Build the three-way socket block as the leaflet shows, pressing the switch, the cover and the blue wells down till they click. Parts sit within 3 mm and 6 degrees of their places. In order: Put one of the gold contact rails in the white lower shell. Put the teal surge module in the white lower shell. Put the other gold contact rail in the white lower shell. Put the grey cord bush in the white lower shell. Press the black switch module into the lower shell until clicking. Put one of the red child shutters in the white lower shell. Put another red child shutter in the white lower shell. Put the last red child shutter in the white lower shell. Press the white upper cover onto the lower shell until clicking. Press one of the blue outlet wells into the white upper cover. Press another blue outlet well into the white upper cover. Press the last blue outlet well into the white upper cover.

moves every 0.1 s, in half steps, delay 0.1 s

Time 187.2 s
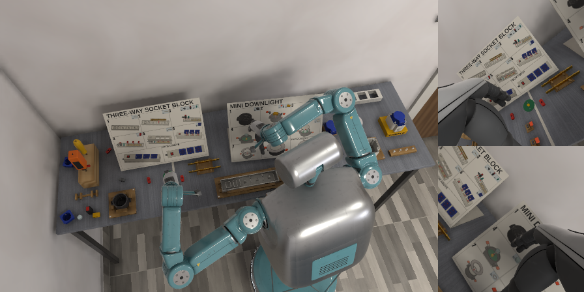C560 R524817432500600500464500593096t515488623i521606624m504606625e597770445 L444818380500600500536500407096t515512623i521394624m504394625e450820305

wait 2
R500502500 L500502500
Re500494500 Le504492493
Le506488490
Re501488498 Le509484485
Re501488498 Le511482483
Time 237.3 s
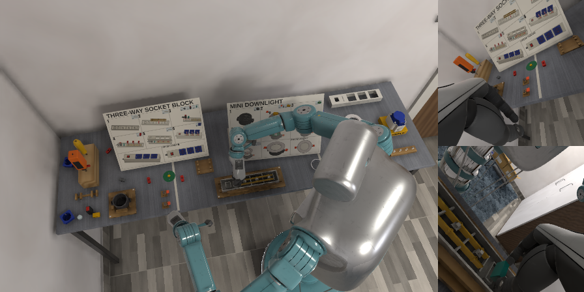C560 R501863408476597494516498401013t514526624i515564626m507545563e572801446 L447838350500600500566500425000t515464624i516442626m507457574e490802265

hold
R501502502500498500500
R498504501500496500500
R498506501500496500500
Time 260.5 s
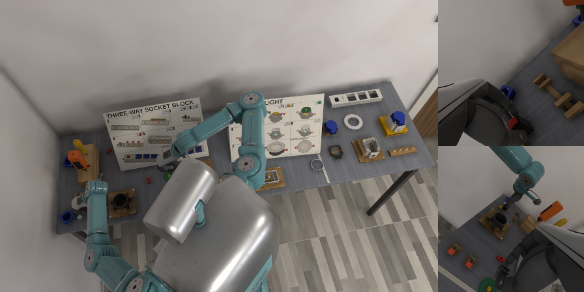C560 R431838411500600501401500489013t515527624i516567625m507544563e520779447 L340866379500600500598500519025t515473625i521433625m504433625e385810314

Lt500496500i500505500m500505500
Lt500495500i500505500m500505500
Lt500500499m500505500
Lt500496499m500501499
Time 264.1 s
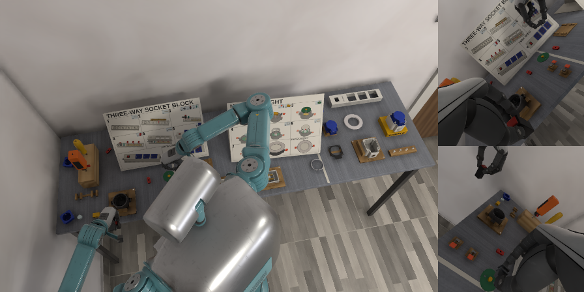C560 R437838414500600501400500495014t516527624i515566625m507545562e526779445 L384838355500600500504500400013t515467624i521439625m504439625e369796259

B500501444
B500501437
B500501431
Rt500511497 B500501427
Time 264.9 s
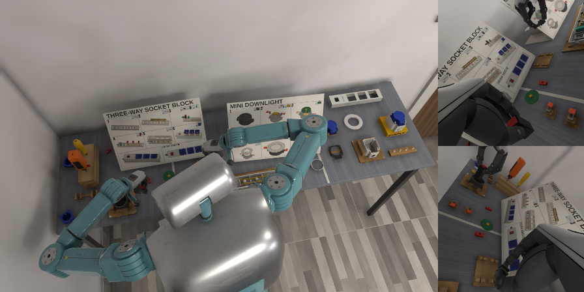C560 R481838425500600500407500536014t516527624i515566625m507545562e573779418 L408838393500600500463500407013t515467624i521439625m504439625e355796309

B500501433
B500501439
B500500446
B500500454
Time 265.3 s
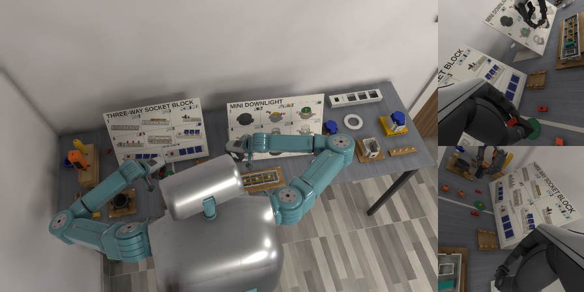C560 R503838423500600500416500554014t516527624i515566625m507545562e592779397 L425838407500600500445500416013t515467624i521439625m504439625e356796337

B500501464
B500501474
B500500486
Rt500510498
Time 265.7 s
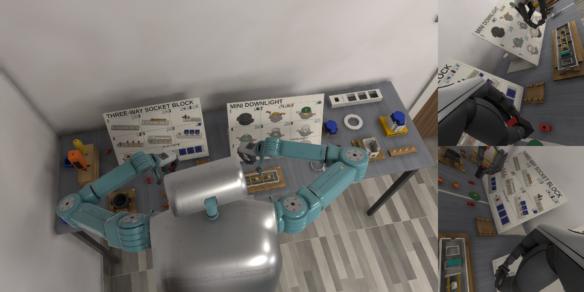C560 R514838421500600500422500563014t516527624i515566625m507545562e601779384 L434838413500600500437500422013t515467624i521439625m504439625e360796352

hold
hold
hold
hold
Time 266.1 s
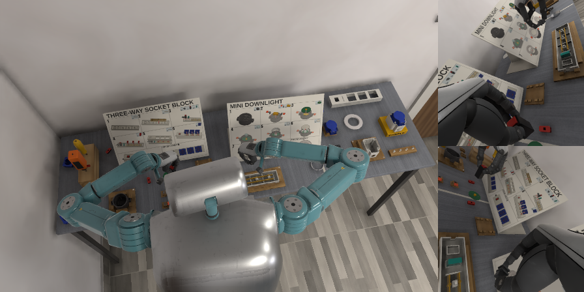C560 R514838421500600500422500563014t515527624i515566625m507545562e602779383 L435838413500600500437500422013t515467624i521439625m504439625e360796353

R477510487500482500500
R452520473500464500500
R439528467500456500500
R435532466500452500500
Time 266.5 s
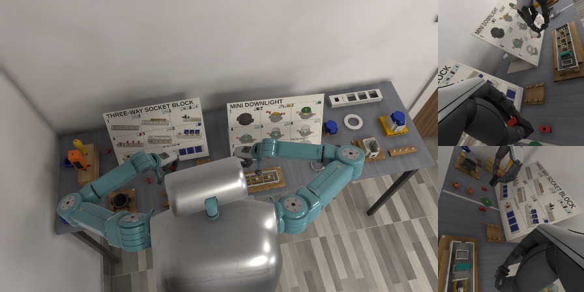C560 R507841417500600500413500548014t515527624i515566625m507545562e599780386 L435838413500600500437500422013t515467624i521439625m504439625e360796353

R436536464500450500500
R440540465500452500500
R443546468498452501500
R448552472498452501500
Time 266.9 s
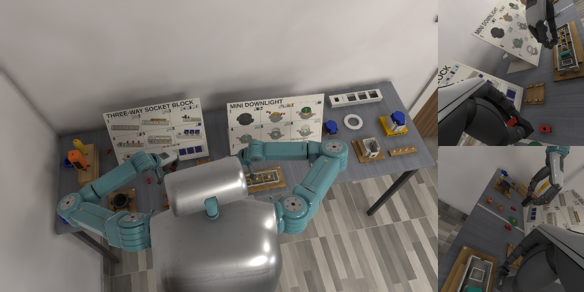C560 R494849410501600500401500514014t515527624i515566625m507545562e588785395 L435838413500600500437500422013t515467624i521439625m504439625e360796353

R461556478500454500500e446518527
R476556484500460500500e455518518
R487534494501476502500e474512509
R496512499
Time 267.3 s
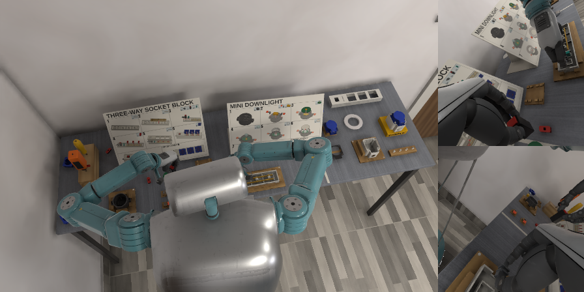C560 R486861406500600499402500483014t515527624i515566625m507545562e577789401 L435838413500600500437500422013t515467624i521439625m504439625e360796353

hold
R502498501500500500500
hold
R500500500
hold
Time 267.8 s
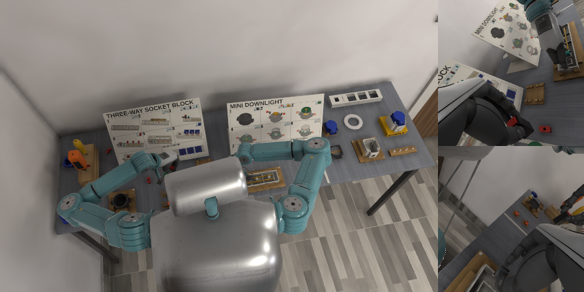C560 R486861406500600500402500481014t515527624i515566625m507545562e576789401 L435838413500600500437500422013t515467624i521439625m504439625e360796353

R497504503
R494506505 Lt501486496m500506498
R495512503
R498516499
hold
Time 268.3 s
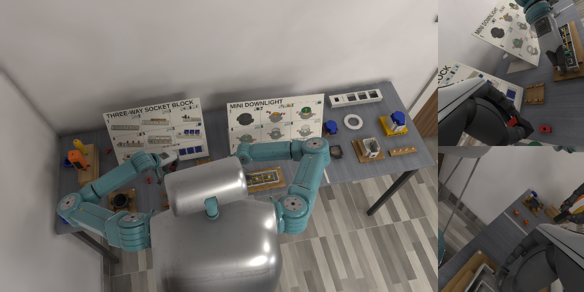C560 R485863406500600500402500481014t515527624i515566625m507545562e575790401 L435838413500600500437500422013t515467624i521439625m504439625e360796353

hold
hold
R499502502
R499504502
R500506500
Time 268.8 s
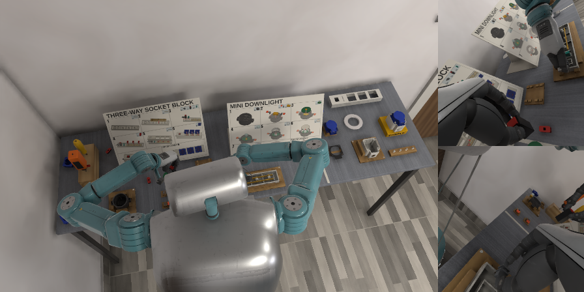C560 R485864407500600500402500481014t515527624i515566625m507545562e574791401 L435838413500600500437500422013t515467624i521440625m504439625e360796353

R500506500
R500506500
R500504500
R500504500
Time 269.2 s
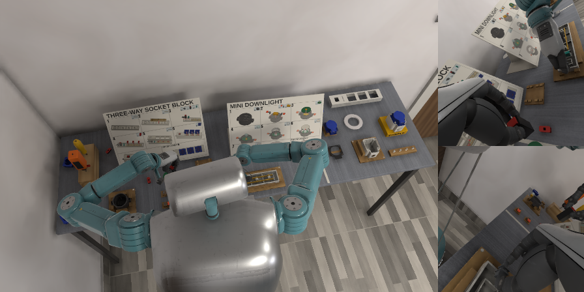C560 R485865407500600500402500481014t515527624i515566625m507545562e574792401 L435838413500600500437500422013t515467624i521440625m504439625e360796353

R500504500
R500504500
R500504500
R500504500
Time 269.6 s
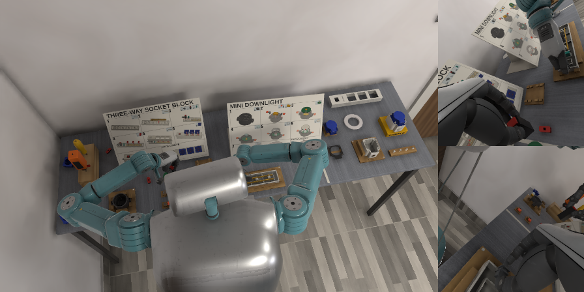C560 R485866407500600500402500481014t515527624i515566625m507545562e574792401 L435838413500600500437500422013t515467624i521440625m504439625e360796353

hold
hold
R500504500t500505499i501495499 L500498500
R500508500t500501500i500499500 L500496500
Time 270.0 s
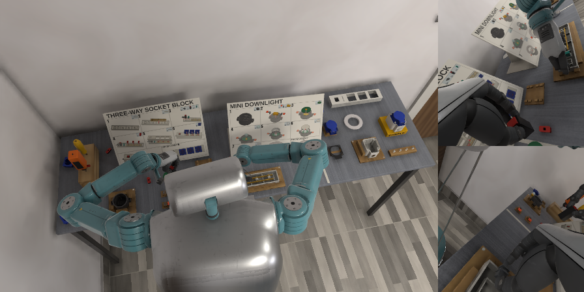C560 R485867407500600500402500481014t515527624i515566625m507545562e574793401 L435838413500600500437500422013t515467624i521440625m504439625e360796353

Rt500499500i500501500
Rt500498500i500501500
Rt500498500i500502500
Rt500497500i500503500
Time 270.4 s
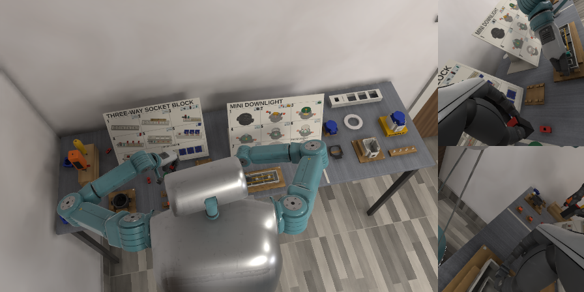C560 R485868407500600500402500481017t515525625i515568625m507545562e574793401 L435838413500600500437500422013t515467624i521440625m504439625e360796353

Rt500496500i500504500m500499504
Rt500497500m500498507 Lt500485495
Rm500499508
R500494500m499500507
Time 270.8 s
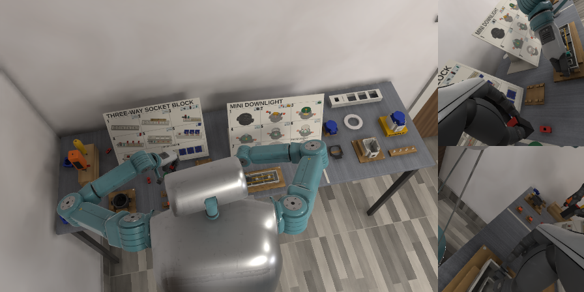C560 R485868407500600500402500481022t515521625i515572625m507544566e574793401 L435838413500600500437500422013t515467624i521440625m504439625e360796353

R500466500
R503438503500504500500 L506500500500502500500
R520426517500520500500m500500502 L534504498500510500500
R540428533500536500500 L566508495500520500500
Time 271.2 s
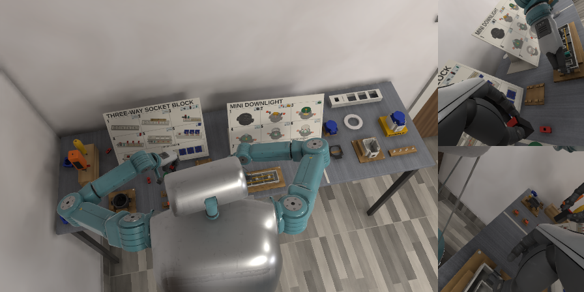C560 R485861407500600500402500482022t515521625i515573626m506544573e576790401 L435838413500600500437500423013t515467624i521440625m504439625e360796353

R559444547498548499500 L592508494500528500500
R567458556498552499500e562470467 L607508493500532500500
R571468561500552500500e557472465 L614510491500534500500
R575474564501552498500 L614510491500534500500
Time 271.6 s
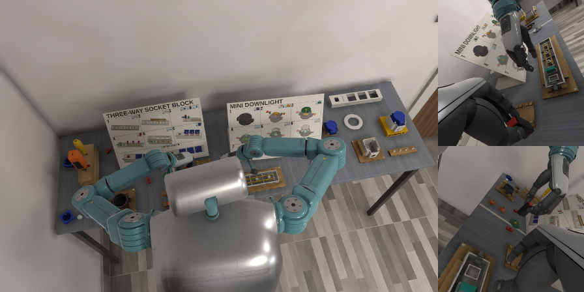C560 R497848416500600499401500515022t515521625i515573626m506544574e588782396 L453840411500600500423500436013t515467624i521440625m504439625e371803364

R575478562500554500500 L611516492500536500500
R575478563500554500500 L611522492502536501500
R575480563501554498500 L607536493502534501500
R574480564501552498500 L596548494501532498500
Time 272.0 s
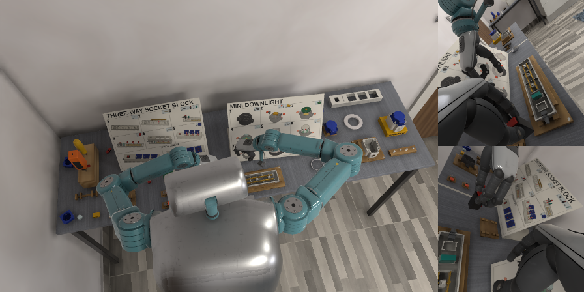C560 R513843429500600500415500552022t515521625i515573626m506544574e598779388 L478843409499600500409499459013t515467624i521440625m504439625e389808377

R568482558500546500500 L566558495501528498500
R557486547500540500500 L539560497501524498500
R532490526501524498500 L515540498500514500500
L504514499
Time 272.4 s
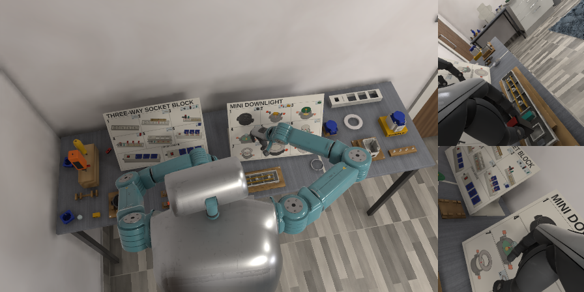C560 R528839441500600499438500579022t515521625i515573626m506544574e603777383 L493855408499600500402499479013t515467624i521440625m504439625e402813381

R499500502 L500500500
hold
L498500499
L499502498
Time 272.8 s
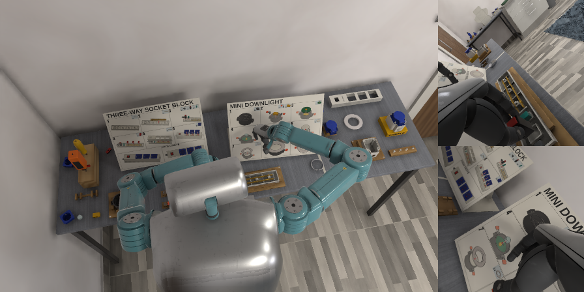C560 R529838443500600500441501581022t515521625i515573626m506544574e603777383 L494857407499600500402499481013t515467624i521440625m504439625e403813380

L497506495
L499510498
L498514499
hold
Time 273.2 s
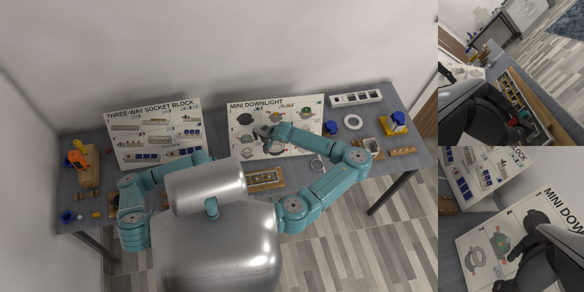C560 R529838443501600500441501581022t515521625i515573626m506544574e603777383 L493858407499600501402499481013t515467624i521440625m504439625e403814380

hold
L500500500
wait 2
L500502500500502500500
L500504500
L500506500
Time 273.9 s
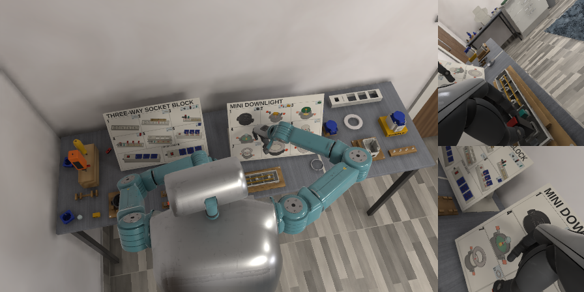C560 R529838443501600500441501581022t515521625i515573626m506544574e603777383 L493859407499600500402499482013t515467624i521440625m504439625e403814379

L500506500
L500506500
hold
L500504500
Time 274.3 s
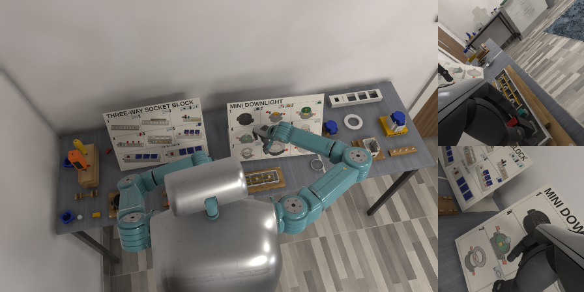C560 R529838443501600500441501581022t515521625i515573626m506544574e603777383 L493860407499600500402499482013t515467624i521440625m504439625e403815379

hold
L500504500
L500506500
hold
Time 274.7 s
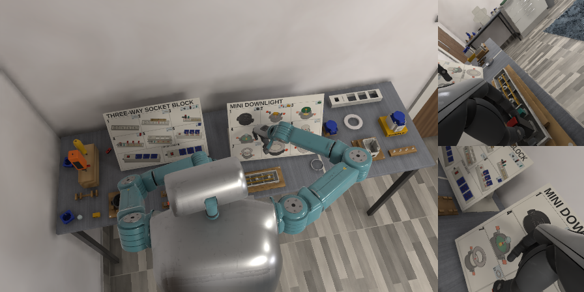C560 R529838442501600500441501581022t515521625i515573626m506544574e603777383 L493861407499600501402499482013t515467624i521439625m504439625e403815379

R500500500 Lt502485496i500509497m501506497
hold
hold
L500494500
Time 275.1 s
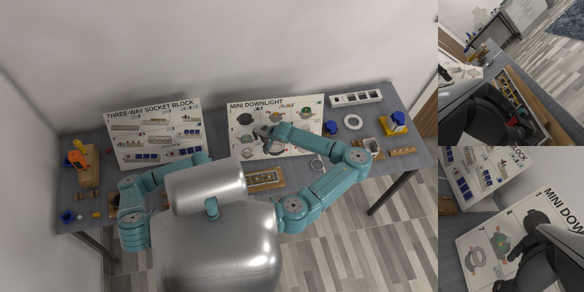C560 R529838442501600500441501581022t515521625i515573626m506544574e603777383 L493861407499600501402499482013t515467624i521439625m505439625e403815379

L498484499
L500486500
L500494500
hold
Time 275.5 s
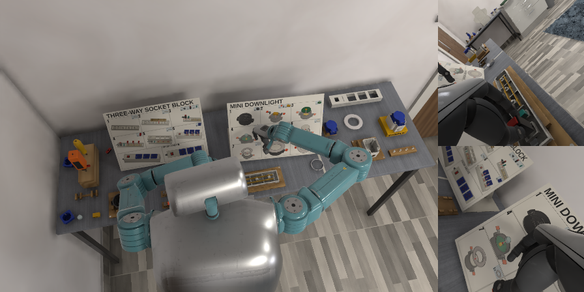C560 R529838442501600500441501581022t515521625i515573626m506544574e603777383 L493859407499600501402499482013t515467625i521439625m505439625e402814379

hold
L500502500
L500506500
L500508500
L500506500
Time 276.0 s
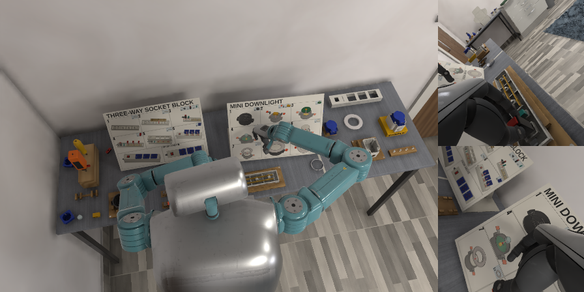C560 R529838442501600500441501581022t515521625i515573626m506544574e603777383 L493860407499600500402499482013t515467625i521439625m505439625e403814379

L500506500
hold
L500504500
L500504500
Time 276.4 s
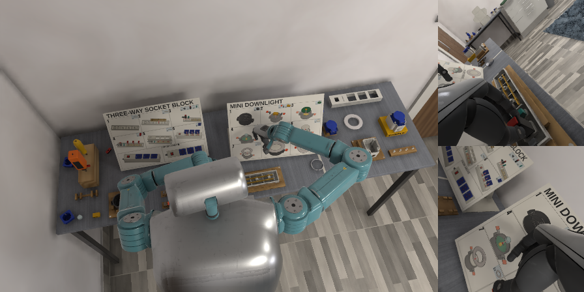C560 R529838442501600500441501581022t515521625i515573626m506544574e603777383 L493861407499600500402499482013t515467625i521439625m505439625e403815379

L500504500
L500504500
hold
hold
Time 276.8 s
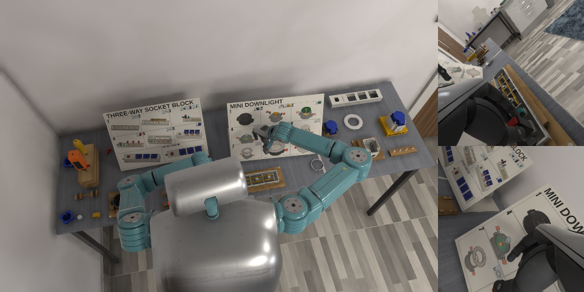C560 R529838442501600500441501581022t515521625i515573626m506544574e603777383 L493862407499600500402499482013t515467625i521439625m505439625e403815379

hold
L500504500t503473489i499517494m500510496
L500510500t506459477i498527487m500515492
L500512500t507455472i498530484m500517491
L500512500t507455473i498531484m501518491
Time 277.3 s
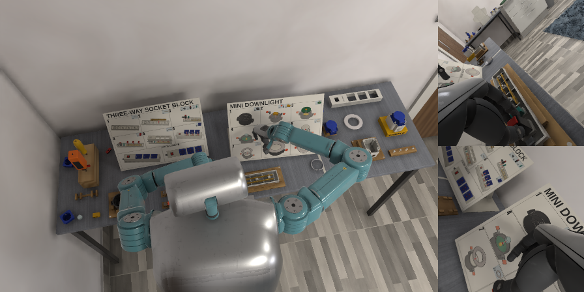C560 R529838442501600500441501581022t515521625i515573626m506544574e603777383 L493863407499600501402499482011t515466624i522440625m504439625e403816378

L500514500
L498518499i498531484
L498524499
L498526499
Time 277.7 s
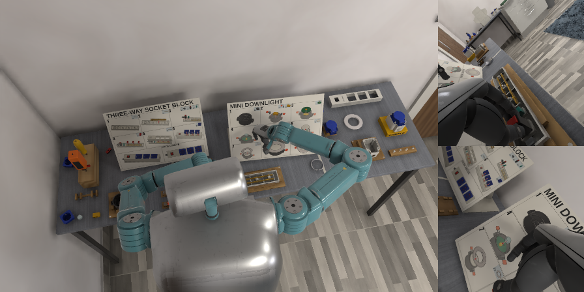C560 R529838442501600500441501581022t515521625i515573626m506544574e603777383 L494863407500600501402500482011t516466624i521440625m507439624e403816378

Lt506455472m498517492
L496526499
hold
hold
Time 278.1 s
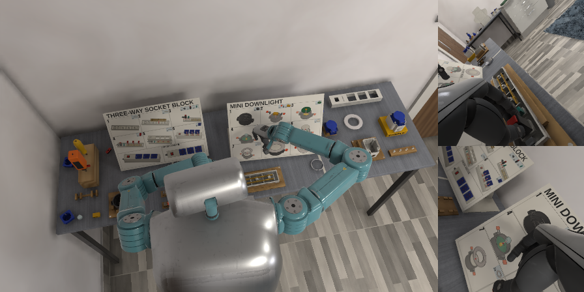C560 R529838442501600500441501581022t515521625i515573626m506544574e603777383 L494863407500600501402500482011t516466624i522440625m506439625e403816378

Rt500499500i500502500
Rt500492501i500510501
Rt500481501i500521501
Rt500473499i500527498
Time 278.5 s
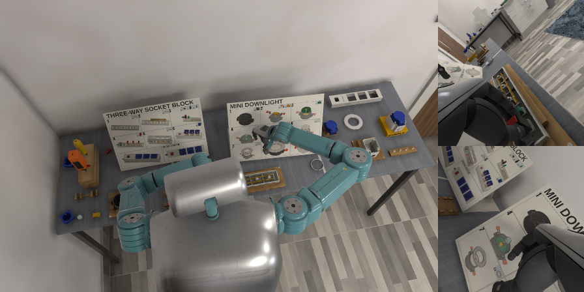C560 R529838442501600500441501581030t515516625i515579626m506544574e603777383 L494863407500600501402500482011t516466624i522440625m506440624e403816378

Rt500475498i500522497
hold
hold
hold
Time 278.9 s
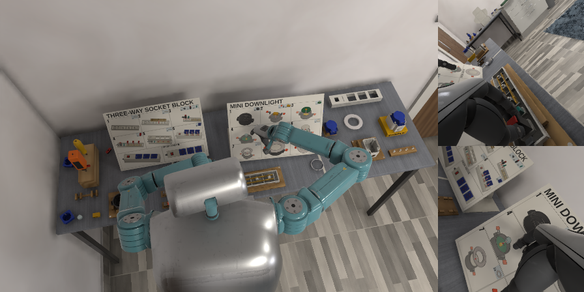C560 R529838442501600500441501581071t515489623i515606624m506544574e603777383 L494863407500600501402501482011t516466624i522440625m506440624e403816378

hold
R501500502t500509501i500495502 L498512499t502475490i498517494m499509497
R501498502t500515501i500489502 L498502499t500501500i500501500m500501500e498492506
Rt500514499i500489502 L498500499i500499500m500499500
Rt500511494i500488498 Lt500501500i501499500
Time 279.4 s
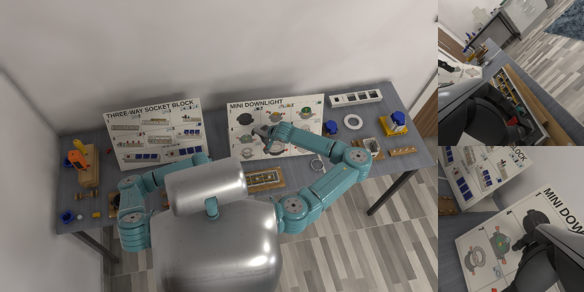C560 R530838443501600500441501581056t515499624i515597626m506544574e603777383 L494863407499600501402500482014t516468624i522439626m506439625e403815379

Rt500511487i500490492 Lt500500499i500498499m501498499
Rt501511484i500490487 Lt500501499i500498499m501498499
Rt501509488i501489485 Lt500507500i500493500m500493500
Ri501491490 Lm498493501
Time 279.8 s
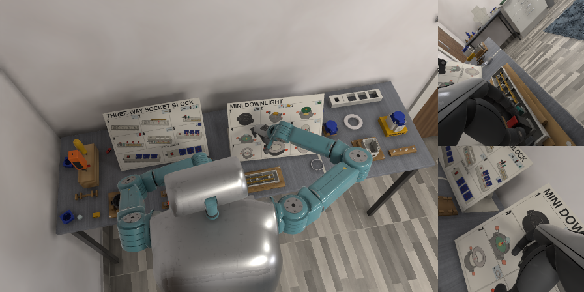C560 R529838443501600500441501581034t516514610i515582615m506544574e603777383 L493863407499600500402499482018t516470623i522436625m507436624e403815379

R498500499t500503498i501497495 Lt500504501i499497501m498497501
Ri500502500 L500494500i499500500
R500500500i500499500 L500466500
R494502498i500498499 L494436500500498500500m499501500
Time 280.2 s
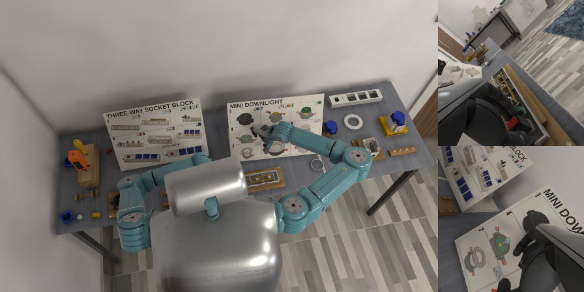C560 R529838442501600500441501581027t516518607i516578609m506544574e603777383 L493862407499600500402499482028t515475624i521432625m505432625e403815379

R466508488500504500500e484504518 L460434500500486500500
R432516477500510500500e466514536 L422448501500470500500
R403520468500514500500e448528549 L396464500500462500500
R390522462500514500500e428536558 L387476499498460499500
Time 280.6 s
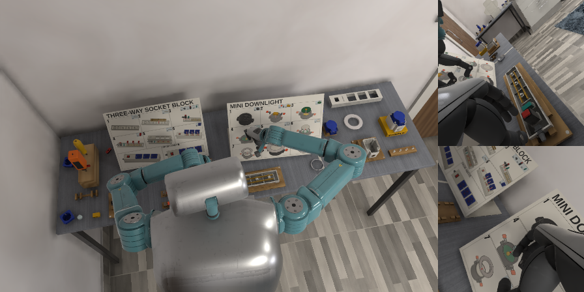C560 R522840440501600500444501583026t516519606i516575607m506544574e599778387 L485850407499600501404500471028t516475625i521432625m504432625e394811378

R387522459502514501500 L387482499498460499500
R387522459502516501500 L385486501500460500500
R386520461500516500500 L385486501500460500500
R384522461500516500500e383538540 L385486501500460500500
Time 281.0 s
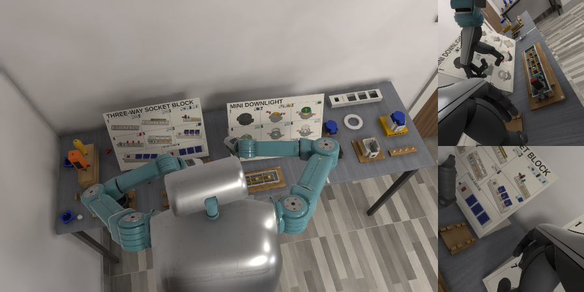C560 R495845431500600500454500589026t516519606i516575607m506544574e582787399 L457845408500600500420500441028t516475625i521432625m504432625e374807365

R384522461500514500500e378534530 L385488501500460500500
R386522461500514500500e376536517 L385488501500460500500
R387524459500514500500e374536503 L385486499500460500500
R386528461502516501500e373534491 L385486499500460500500
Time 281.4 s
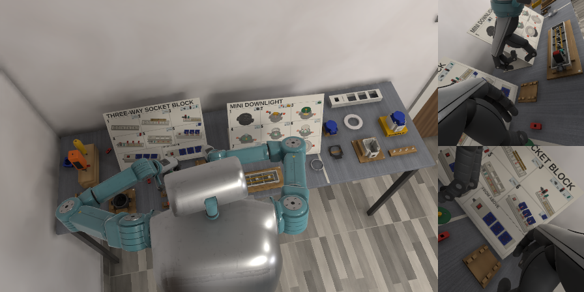C560 R470850423501600500465501594026t516519606i516575607m506544574e555795406 L432842408500600501441501419028t516475625i521432625m504432625e359797349

R390536462501516502500e375534477 L385486501498460499500
R398546465501514502500e387542459 L389486502498462501500
R421554472500512500500e413550450 L404488500499466502500
R448556480500510500500e442550451 L423490500500474500500
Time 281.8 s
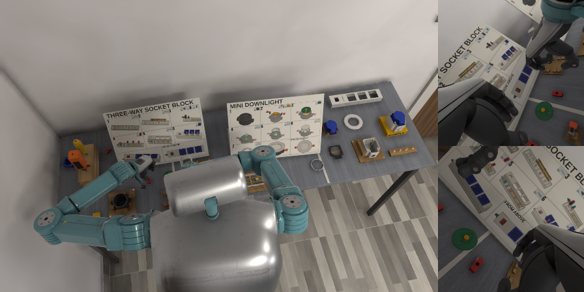C560 R449857417500600500475500597026t516519606i516575607m506544574e528803401 L410839408500600500464500407028t516475625i521432625m504432625e350783334

R476538491e474532469 L456496501500484500500
R494514498
L500500500
hold
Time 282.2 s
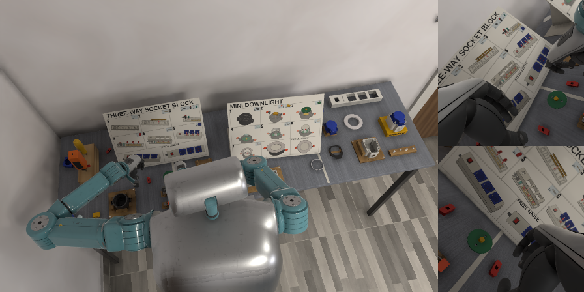C560 R442865414500600500479500598026t516519606i516575607m506544574e520810395 L400838409500600500476500403028t516475625i521432625m504432625e349777329

R499504502
R499520510500498500500
R497538516e500518485
R497548516500496500500e501528477
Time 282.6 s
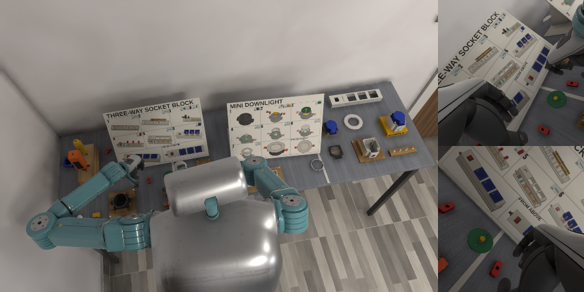C560 R442867416500600500478500598026t516519606i516575607m506544574e520810394 L400838408500600500476500403028t516475625i521432625m504432625e349777329

R498546512
R500538506
R502528501
R500516500
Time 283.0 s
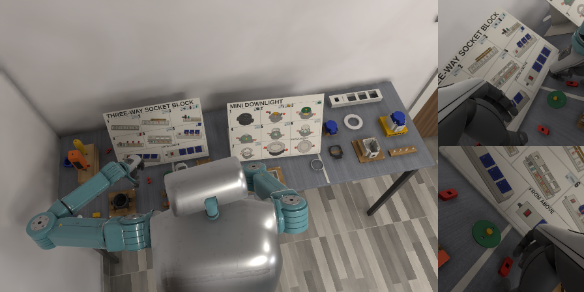C560 R442877418500600500477500597026t516519606i516575607m506544574e520815390 L400838408500600500476500403028t516475625i521432625m504432625e349777329

R500506500
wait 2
Rt500502500i500498501
Rt500504500i500495501
hold
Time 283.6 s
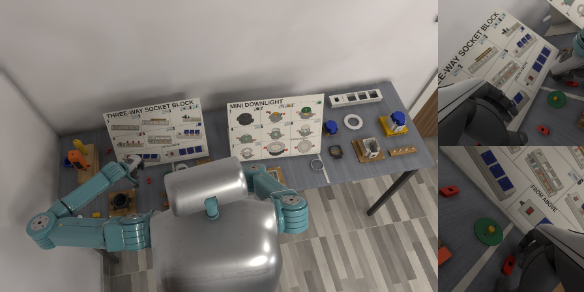C560 R442878418500600500477500597026t516519606i516575607m506544574e520816390 L400838408500600500476500403028t516475625i521432625m504432625e349777329

Rt501503500i501495500
Ri501495500
Ri501495500
R500502500t500503500i500495500
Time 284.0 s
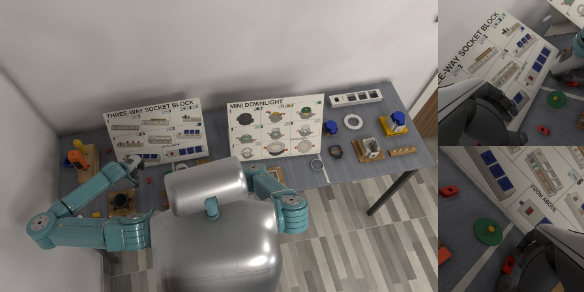C560 R442878418500600500477500597018t517523607i517568608m506544574e520816390 L400838408500600500476500403028t516475625i521432625m504432625e349777329

Rt500502500i500498500
Rt500501499i500499499
Rt500503498i501497498m500500497
Rt500505498i501495498
Rt500504499m500500497
